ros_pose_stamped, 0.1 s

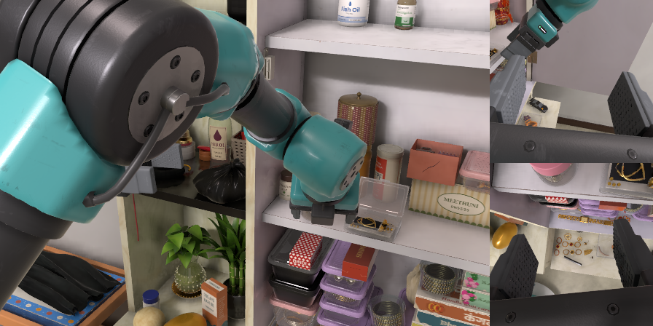R 734 -80 1042, 50 44 -75, 65 -76 0, 72. L 520 53 1127, 52 -85 8, -85 -52 -1, 78. Camera 174 -567 1444, 58 71 -40, 78 -63 0
right_pose: {position: {x: 0.7337, y: -0.0795, z: 1.0420}, orientation: {x: -0.877, y: -0.324, z: -0.333, w: 0.126}}
right_gripper: {position: 0.0716}
left_pose: {position: {x: 0.5205, y: 0.0527, z: 1.1269}, orientation: {x: 0.590, y: -0.332, z: 0.643, w: 0.358}}
left_gripper: {position: 0.0782}

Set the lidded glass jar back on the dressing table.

right_pose: {position: {x: 0.7301, y: -0.0838, z: 1.0433}, orientation: {x: -0.877, y: -0.324, z: -0.331, w: 0.126}}
left_pose: {position: {x: 0.5208, y: 0.0524, z: 1.1269}, orientation: {x: 0.590, y: -0.332, z: 0.643, w: 0.358}}
